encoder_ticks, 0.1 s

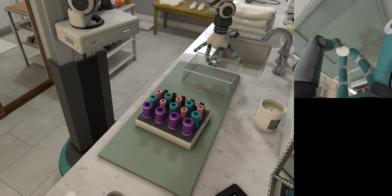R joints -44 44 92 0 44 119, 478 412 110, 0 0 -100, 27 -96 0, 24, tips 0 -20 147, 113 -37 129, 12 16 148, -12 16 147, -112 -37 129. Torso joints 771. Base. Camera 970 -501 672, -57 54 -62, 69 73 0
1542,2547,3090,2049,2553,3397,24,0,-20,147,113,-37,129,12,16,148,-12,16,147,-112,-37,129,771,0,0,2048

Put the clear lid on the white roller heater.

1543,2547,3091,2049,2554,3408,9,0,-6,138,110,-36,132,4,5,140,-5,7,140,-108,-36,132,771,0,0,2048
